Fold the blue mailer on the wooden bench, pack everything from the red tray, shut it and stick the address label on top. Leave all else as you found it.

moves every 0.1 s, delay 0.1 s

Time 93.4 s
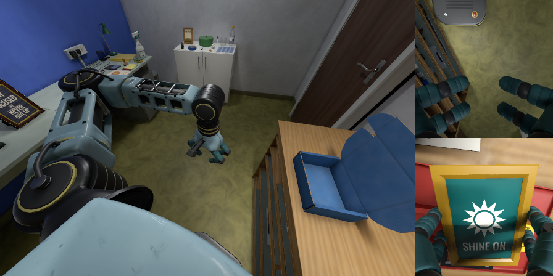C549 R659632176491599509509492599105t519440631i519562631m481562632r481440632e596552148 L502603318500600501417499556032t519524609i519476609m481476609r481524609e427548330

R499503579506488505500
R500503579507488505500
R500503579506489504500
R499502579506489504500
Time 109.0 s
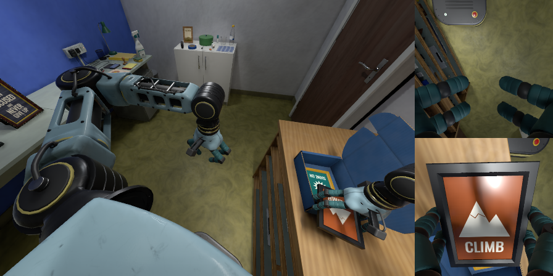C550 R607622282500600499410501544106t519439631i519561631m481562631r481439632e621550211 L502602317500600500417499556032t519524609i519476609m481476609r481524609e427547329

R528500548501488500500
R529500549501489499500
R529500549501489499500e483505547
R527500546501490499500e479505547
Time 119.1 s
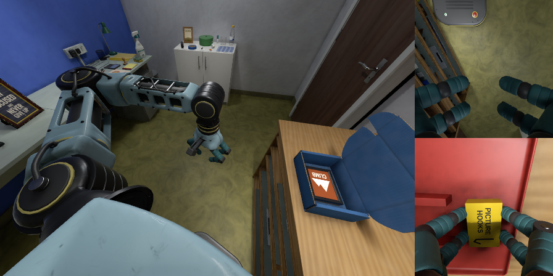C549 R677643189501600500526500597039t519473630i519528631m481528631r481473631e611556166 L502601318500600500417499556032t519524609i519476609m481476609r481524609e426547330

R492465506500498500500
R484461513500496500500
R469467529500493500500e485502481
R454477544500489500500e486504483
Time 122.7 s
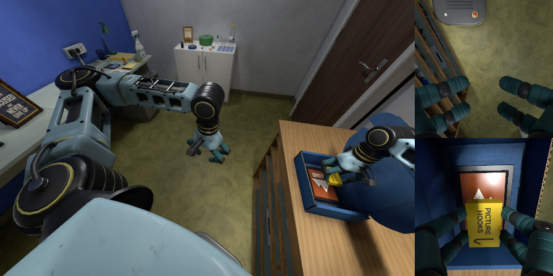C550 R623628309501600500403501523039t519473630i519528631m481528631r481473631e612556235 L502602317500600500417500556032t519524609i519476609m481476609r481524609e427546329

R500523498
R500518498
R500511499
R499505499
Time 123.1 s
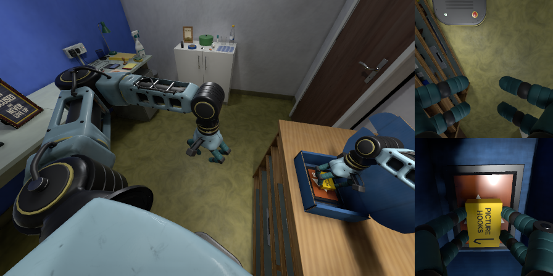C550 R623636309500600500403501523039t519473630i519528631m481528631r481473631e612559236 L502602317500600500417500556032t519524609i519476609m481476609r481524609e426546329

hold
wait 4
R500499498
Rt500515496
hold
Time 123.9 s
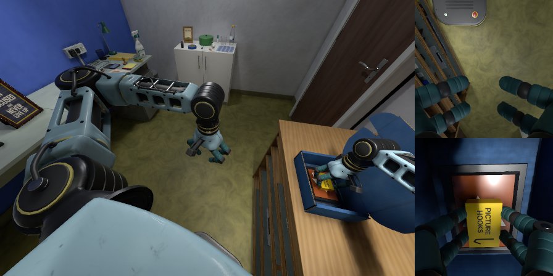C550 R623637309501600500403501523039t519473630i519528631m481528631r481473631e612560236 L502602317500600500417500556032t519524609i519476609m481476609r481524609e426546329

hold
Rt500508499i500487497m500487497r500513497
Rt500501500i500501500m500501500r500501500
Rt500498500i500502500m500502500r500498500
Rt500496500i500504500m500504500r500496500
Rt500491500i500507500m500507500r500491500
Rt500491500i500508500m500508500r500491500
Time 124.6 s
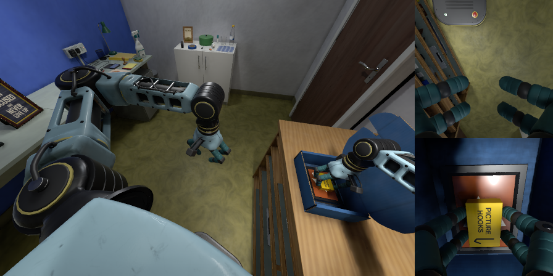C550 R623637309501600500403501523046t519469630i519531631m481531631r481470631e612560236 L502602317500600500417500556032t519524609i519476609m481476609r481524609e427546329

Rt500495500i500505500m500505500r500494500
hold
Rt500500501
hold
R500492499e500495501
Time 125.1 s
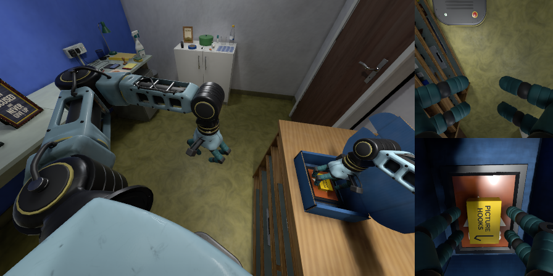C550 R623637309501600500403501523058t519462631i519537631m481537631r481463631e612560236 L502602317500600500417500556032t519524609i519476609m481476609r481524609e427546329

R500478499e502488499
R496464495t500488500i500512500m500512500r500488500e506481492
R490454488500502500500t500480500i500521500m500521500r500479500e510477484
R479455477500505500500e513475474
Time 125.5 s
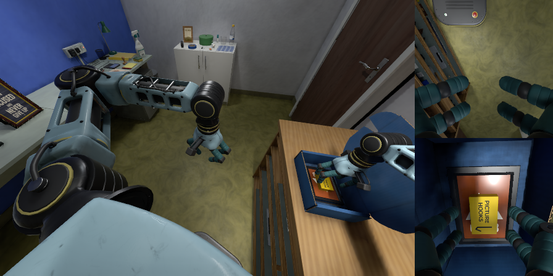C550 R622626308501600500403501524078t519452632i519546631m481546631r481454632e614553233 L502601317500600500417500556032t519524609i519476609m481476609r481524609e426546329

R466463463500508500500
R456471452499510501500
R451475447499512501500
R450476446499512501500e509489459
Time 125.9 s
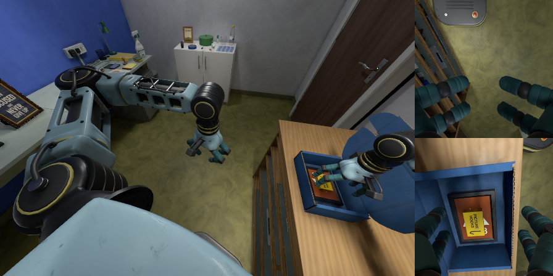C550 R609615294502600501406501534099t519443631i519557631m481558631r481442631e619547218 L502602317500600500417500556032t519524609i519476609m481476609r481524609e426546329

R451477447499512501500e506491463
R453478449499511501500e504492466
R457480453499511502500e501493473
R460482456498510502500
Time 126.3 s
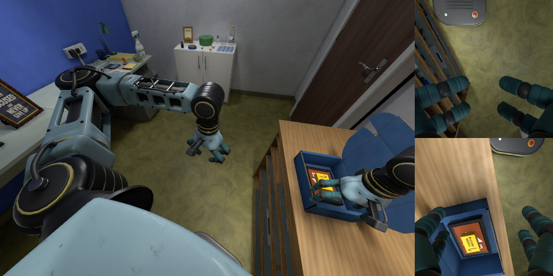C549 R595608279502600502411501546099t519443631i519558631m481558631r481442631e621545208 L502602318500600500417500556032t519524609i519476609m481476609r481524609e427546329

R461483458498509501500
R468486466498507501500
R481491479499505501500
hold
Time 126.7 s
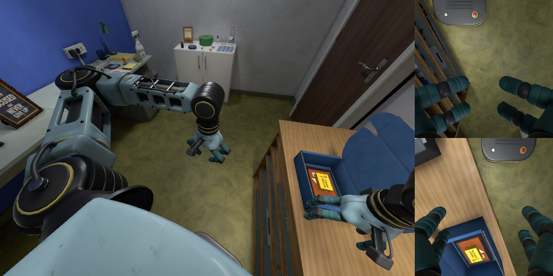C549 R582602265501600501417501555099t519443631i519558631m481558631r481442631e621543199 L502601318500600500417500556032t519524609i519476609m481476609r481524609e427546329

hold
hold
hold
Rt500499500i500501500
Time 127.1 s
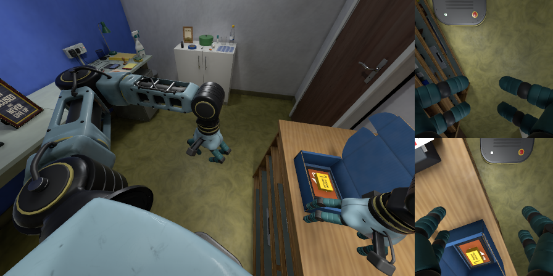C549 R582602264500600500417500556099t519442631i519558631m481558631r481442631e621543199 L502602318500600500417500556032t519524609i519476609m481476609r481524609e427546329

Rt500497500i500503500m500503500r500498500
Rt500494500i500506500m500506500r500495500
Rt500493500i500507500m500507500r500493500
Rm500506500r500494500
Rm500503500
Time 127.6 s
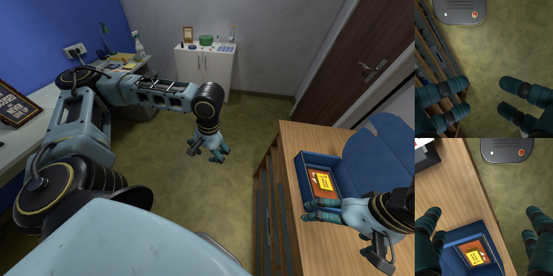C549 R582602264500600500417500556112t519434631i519565631m481566631r481435631e621543199 L502601318500600500417500556032t519524609i519476609m481476609r481524609e427546329

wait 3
B501501498
B502505493
B505511484
B508516475
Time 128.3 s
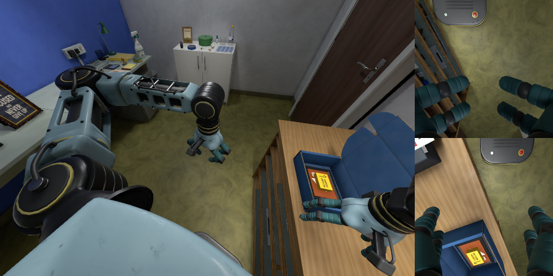C549 R582602265500600500417500556112t519434631i519566631m481566631r481434631e621543200 L502601318500600501417499556032t519524609i519476609m481476609r481524609e426546330

B510522467
B513527459
B516532451
B518536444
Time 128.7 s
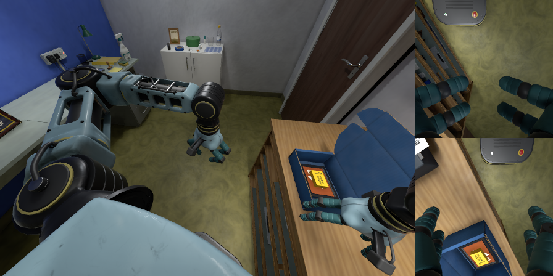C549 R582602265500600500417500556112t519434631i519566631m481566631r481434631e620543199 L502601318500600501417499556032t519524609i519476609m481476609r481524609e428546333

B520540437
B523544432
B525547427
B526550423
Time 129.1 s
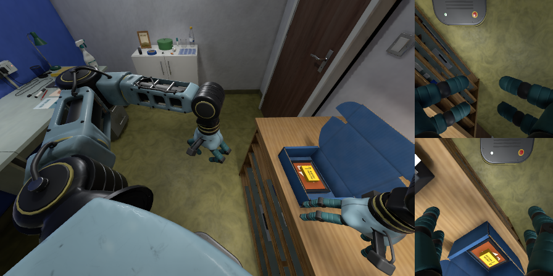C549 R582602265500600500417500556112t519434631i519566631m481566631r481434631e619543199 L502601318500600501417499556032t519524609i519476609m481476609r481524609e428546334

B528552419
B529553416
B529554415
B529555415
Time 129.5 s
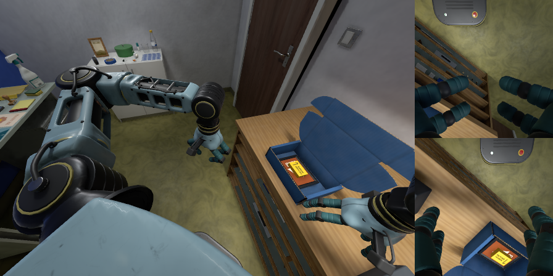C549 R582602265500600500417500556112t519434631i519566631m481566631r481434631e619543198 L502602318500600500417500556032t519524609i519476609m481476609r481524609e429546334

B529555415
B529553415
B529552417
B527551421
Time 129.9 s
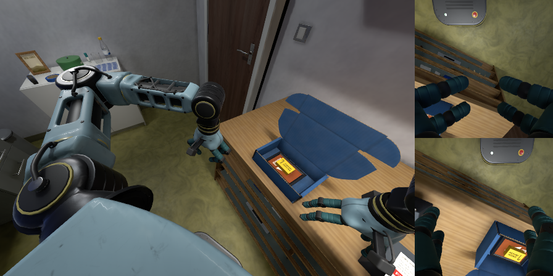C549 R582602264500600500417500556112t519434631i519566631m481566631r481434631e620543198 L502602318500600500417500556032t519524609i519476609m481476609r481524609e429546334

B525548425
B524545429
B522542435
B519539441
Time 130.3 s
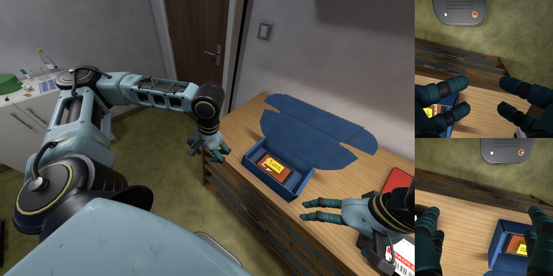C549 R582602264500600500417500556112t519434631i519566631m481566631r481434631e620543198 L502602318500600500417500556032t519524609i519476609m481476609r481524609e428546333

B517534448
B515529454
B512524462
B509519471
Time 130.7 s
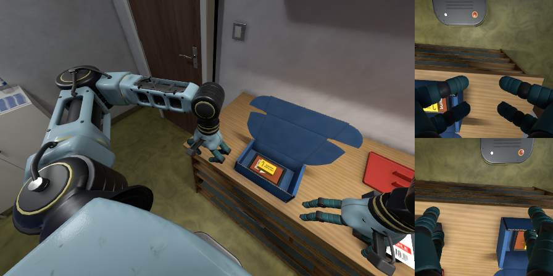C550 R582602264500600500417500556112t519434631i519566631m481566631r481434631e622543198 L502602317500600500417500556032t519524609i519476609m481476609r481524609e427546329

B506514480
B504508488
hold
hold
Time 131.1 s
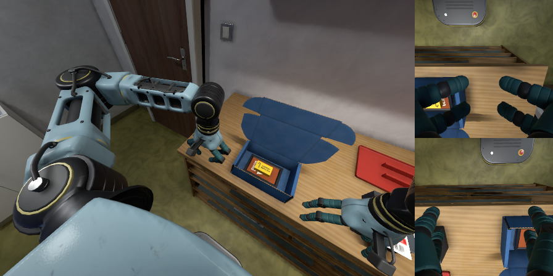C550 R582602264500600500417500556112t519434631i519566631m481566631r481434631e621543198 L502602317500600500417500556032t519524609i519476609m481476609r481524609e427546329

hold
hold
hold
hold
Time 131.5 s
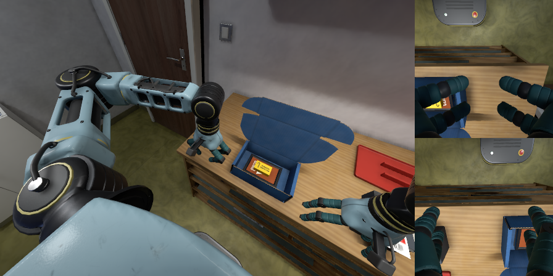C549 R582602264500600500417500556112t519434631i519566631m481566631r481434631e621543199 L502601318500600500417499556032t519524609i519476609m481476609r481524609e426546329

R516501516509502498500t500509500i500490500m500490500r500510500 L508502521505498492500t500507506i500493506m500493506r500507506
R534503532518504496500t500512500i500487500m500488500r500512500 L516504543511496485500t500517517i500480520m500480521r500519520
R547505545525505495500t500511500i500488500m500488500r500511500 L522505559515494479500t500520520i500484519m500483520r500516519
R551505548527505494500t500510500i500489500m500489500r500511500 L523506563517494477500i500489513m500489513
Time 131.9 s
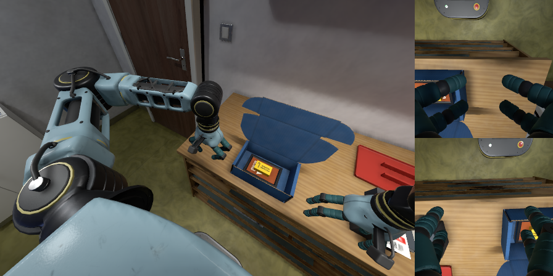C549 R586603269502600508418497557100t519442632i519558631m481559631r481441632e621544197 L505602324507600505416503555046t519531617i519469617m481469617r481531617e425547329

R551505549528505493500t500500499i500498500m500498500r500502500 L524506564517493477500t500506506i500493506m500493505r500508506
R551505548529506493500t500506500i500488501m500489501r500511501e499508492 L523506564517493477500t500502502i500495503r500505503
R548505546528505493500t500503500i500496500m500496500r500504500 L523505562517494477500e494507497
R545504543526505494500t500504500 L521505557516494478500
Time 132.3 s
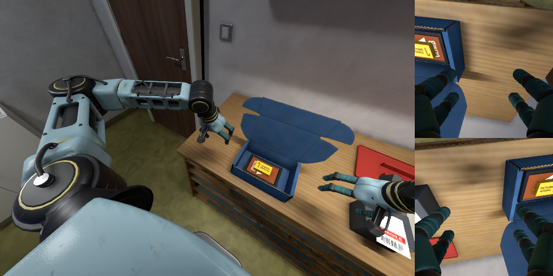C549 R604605287510592538421484559085t519449631i519550631m481550632r481449632e621548193 L514605346531592524415516549074t519546631i519455631m481456630r481545630e421551326

R539503537522504494500t500502500i500498500m500498500r500501500 L518504549514495481500
R534503531519504495500t500509500i500486500m500486500r500513500 L515504541512496484500
R530503528517503496500t500502500i500496500m500496500r500504500 L513503537511496486500
R528503526517503496500t500509499i500488499m500487499r500513499 L513503535510496487500
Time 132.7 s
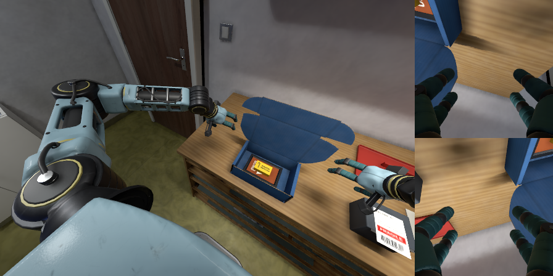C550 R619606302518578560423473558072t519455631i519543632m481544632r481456632e621550194 L521606365548578541416527548076t519546631i519454631m481454631r481546631e420553326

R528503526516503496500t500496499i500508499m500507499r500494499 L513503534510496487500
R525503525515503496500 L513503531509497487500
R511501519511502497500 L513502517507498491500
R495500511 L512501500504499495500
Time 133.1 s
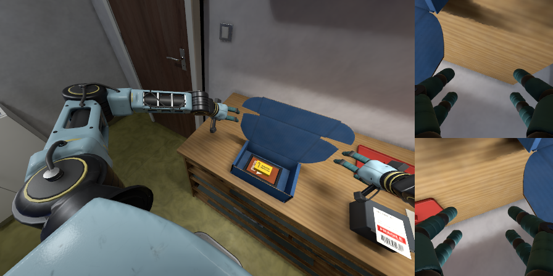C550 R629607313523563574423465554072t519455631i519543631m481543631r481457631e622554198 L527607379558563552419535548076t519546631i519454631m481454631r481546631e424557328

R485499501 L508499487
R483498495 L502498482
R484499491 L498499482
R484499490 L497499481
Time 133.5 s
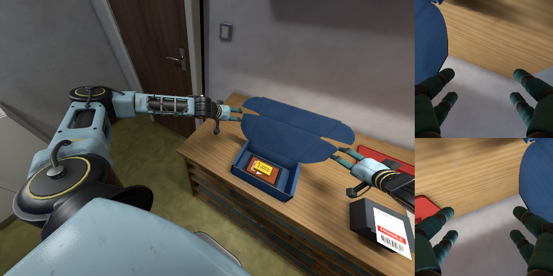C550 R625607313525560576424464554074t519454631i519544631m481546631r481454631e622555197 L529607376559560554420536548075t519546631i519455631m481454631r481546631e423558328

R483500490i500503500 L498500480
R481500490i500506500 L498500479i500495500
R477500490i500509500 L500501476i500491499
R474501491i500513500 L502501474i500487499
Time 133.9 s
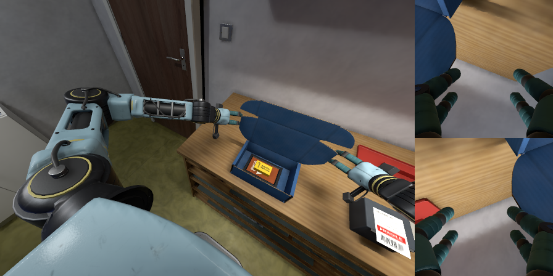C549 R621607310525560576424464554067t519454631i519537631m481546631r481454631e622556195 L528607370559560554420536548067t519546631i519463631m481454631r481546631e422558327

R472501494i500518499 L506501472i500484499e503500502
R472501498i500520499 L510501473i500481499e508499505
R473501502i500517498e501499512 L514500476499501500500i500483499e511502506
R474501506499497501500i500513498 L517501478498503500500i500486499e514501507
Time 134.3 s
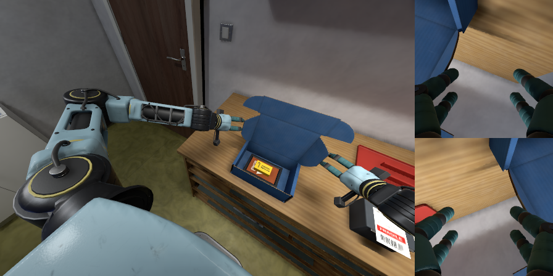C549 R611607308525560576423464553077t519454631i519547631m481546631r481454631e622557196 L530607361559560554420536548075t519546631i519455631m481454631r481546631e423559327

R477502511498489505500 L519501484495511500500i500489499e510498505
R482503514497480509500i500506499 L520503489491520500500i500492499
R488503516496473511500i500504500 L519503496489527499500i500495499
R493502516496471512500i500502500 L518503500488529498500i500497499
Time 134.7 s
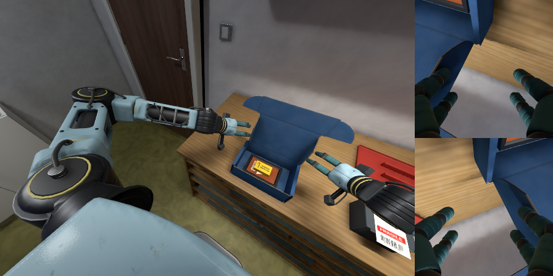C550 R604609312509564576419461543082t519454631i519552630m481546631r481454631e622554199 L536609355566564540428540557082t519546631i519448631m481454631r481546631e425558329

R501502515497472512500i500501500e500496515 L514503506488528498500i500498499e512494506
R506502514497474512500i500500501e499513516 L510503511488527498500i500499500e514504506
R508504512497473512500i500498500e498526520 L507504513488527498500i500501500
R508505511497470513500i500496500 L506505513487530498500i500503501m500498501
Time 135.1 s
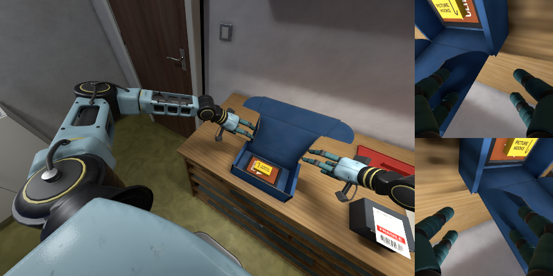C549 R604610317476567570415451518082t519454631i519552631m481544631r481454631e622556205 L541611357574566506450550571083t519546631i519447630m481456631r481546631e430558331

R509506511498468513500i500495500m500504500 L506505513486531498500i500504501m500497501
R512505511498472512500i500496500 L505504515488528497500i500505501
R515504510499479509500m500504500 L504503517491521498500i500504500m500496500
R516501511499488505500i500498500m500504500 L503502519495512499500i500503500
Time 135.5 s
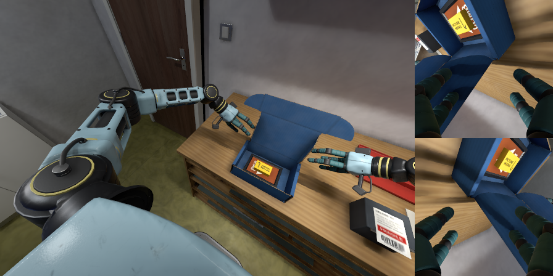C550 R607612320447564556421440493078t519454631i519548631m481545631r481454631e619563215 L543612361573564474473561575079t519546631i519451631m481455631r481546631e440563333

R515500511 L503500518
R510499507 L502500512
Rm500499500 Lm500501500
hold
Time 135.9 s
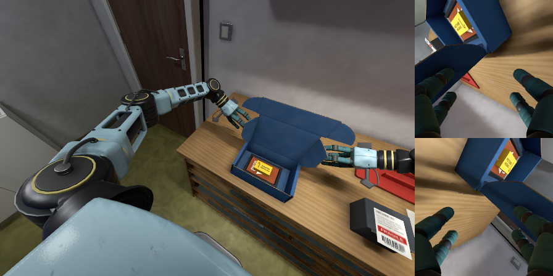C550 R612612323438561549425435485077t519454631i519546631m481548631r481454631e615565227 L544612367570561463483565574077t519546631i519453631m481452631r481546631e451566334

Rm500498500
R500500499500500500500 L499499499500500500500
hold
hold
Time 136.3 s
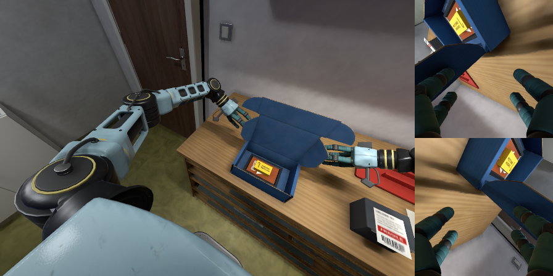C550 R613612324438561549425436485077t519454631i519546631m481547631r481454631e615565228 L544612368570561464482564574077t519546631i519454631m481453631r481546631e452566334

hold
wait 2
R498499498
hold
hold
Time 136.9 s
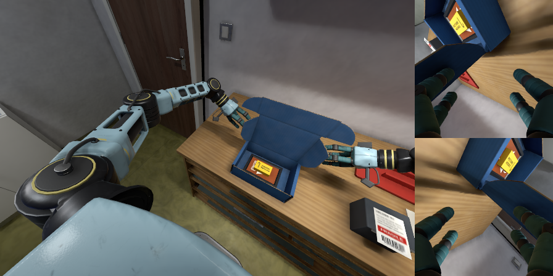C550 R612612324438561549425436485076t519454631i519546631m481546631r481454631e615565227 L544612368570561464482564574077t519546631i519454631m481453631r481546631e452566334

hold
R495500503 L506500496
R491501508 L512501494
R487501511 L517501492
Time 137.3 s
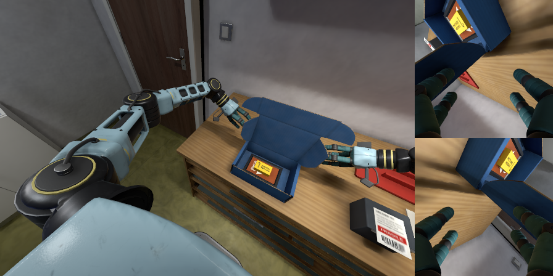C550 R611612325438561549425436485076t519454631i519545631m481546631r481454631e614565228 L546613367570561463482564574076t519546631i519454631m481453631r481546631e453566334

R485501510 L516501491
R485501507 L513501488e507499500
R484502503 L509502487e503499500
R485503501i500504501 L507503487i500496500
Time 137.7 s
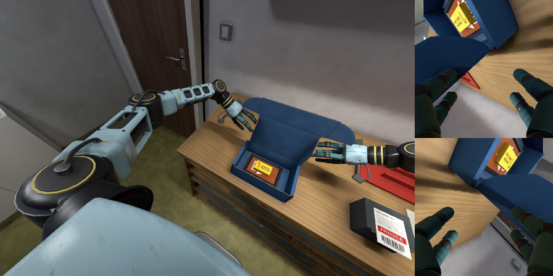C550 R607613328438561549425436485073t519454631i519543630m481546631r481454631e614566230 L550613365570561463483565574072t519546631i519458631m481453631r481546631e455566334

R487504500i500505501 L506503489
R488505497i500506501 L502504488i500493500
R489505494i500506500 L498505487i500493500
R489507490i500506500e504500489 L495507486i500493500
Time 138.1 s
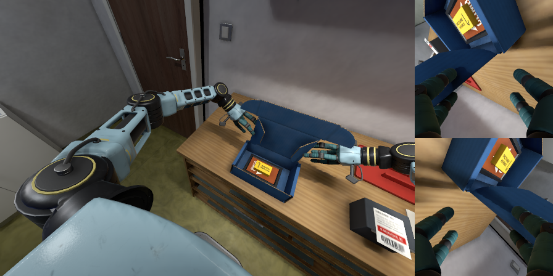C550 R604614327438561549425435485075t519454631i519545631m481545631r481454631e614566229 L551614362570561463483565574074t519546631i519456631m481454631r481546631e454566334

R489509489e504500490 L494509485
R490511488m500501500 L493511486
R491511488m500501500 L493512487
R492511488i500501500 L492512487
